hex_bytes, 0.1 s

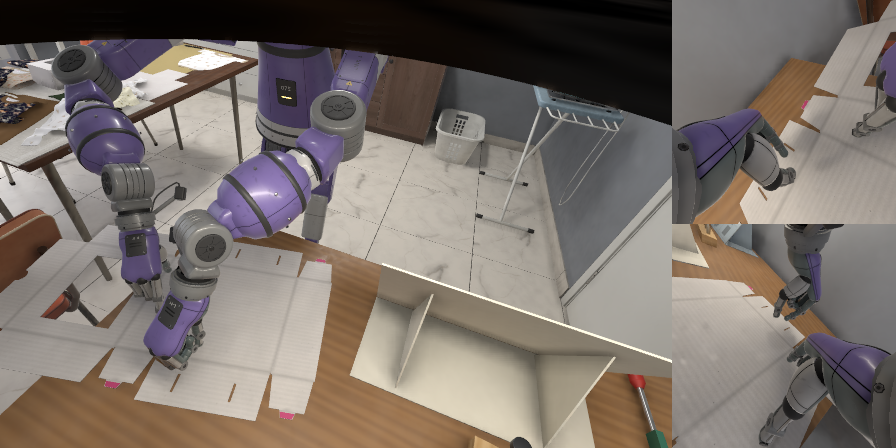R -291 575 416, 7 100 2, 25 0 -97, 72, tips 15 -12 123, 15 106 124, 6 43 75, -10 40 66. L -196 558 285, 16 98 8, 55 -15 82, 9, tips 16 -30 123, 16 -63 124, 6 -43 74, -10 -40 65. Base. Camera 607, 6 66 75, 100 -10 0

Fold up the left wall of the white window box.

8008008008008008004088008008008008008008008008008008008008057FB817800800800DEB7F583080F7F57BC81180180280D800800813800800800
